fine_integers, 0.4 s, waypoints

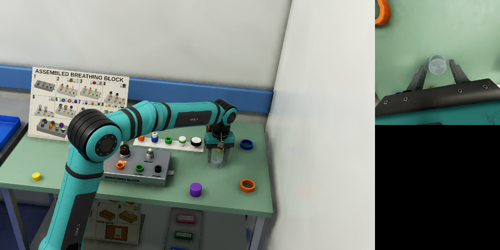R 459 -624 837, 0 0 -100, 0 100 0, 57. Base. Camera -713 -251 1845, 80 -17 -57, -16 -98 5
45869,-62373,83714,31,-31402,-53,5657,0,0,0

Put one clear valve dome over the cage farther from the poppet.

45855,-62363,82858,30,-31427,-17,5657,0,-7,0
